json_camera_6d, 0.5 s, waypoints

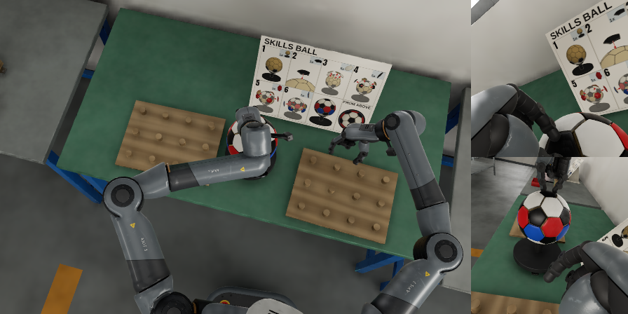R 331 -8 1423, -22 63 74, -85 -49 17, 41, tips 16 7 123, 27 85 125, 6 44 75, -13 40 67. L 48 -83 1386, 0 33 95, 20 93 -32, 5, tips 17 -31 123, 25 -61 125, 6 -43 75, -13 -40 67. Base. Camera 2334, 0 -33 -95
{"right": {"position": [0.331, -0.008, 1.423], "rotation": [-0.471, 0.597, -0.650, -0.855, -0.491, 0.169], "gripper": 0.041, "thumb": [0.016, 0.007, 0.123], "index": [0.027, 0.085, 0.125], "middle": [0.006, 0.044, 0.075], "ring": [-0.013, 0.040, 0.067]}, "left": {"position": [0.048, -0.083, 1.386], "rotation": [0.980, -0.189, 0.061, 0.199, 0.926, -0.321], "gripper": 0.005, "thumb": [0.017, -0.031, 0.123], "index": [0.025, -0.061, 0.125], "middle": [0.006, -0.043, 0.075], "ring": [-0.013, -0.040, 0.067]}, "base": [0.000, 0.000, 0.000]}

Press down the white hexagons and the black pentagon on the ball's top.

{"right": {"position": [0.331, -0.009, 1.423], "rotation": [-0.471, 0.597, -0.650, -0.855, -0.491, 0.169], "gripper": 0.040, "thumb": [0.016, 0.007, 0.123], "index": [0.027, 0.086, 0.125], "middle": [0.006, 0.044, 0.075], "ring": [-0.013, 0.040, 0.067]}, "left": {"position": [0.048, -0.080, 1.394], "rotation": [0.980, -0.191, 0.062, 0.201, 0.924, -0.326], "gripper": 0.006, "thumb": [0.017, -0.031, 0.123], "index": [0.024, -0.062, 0.125], "middle": [0.006, -0.044, 0.074], "ring": [-0.013, -0.040, 0.066]}, "base": [0.000, 0.000, 0.000]}
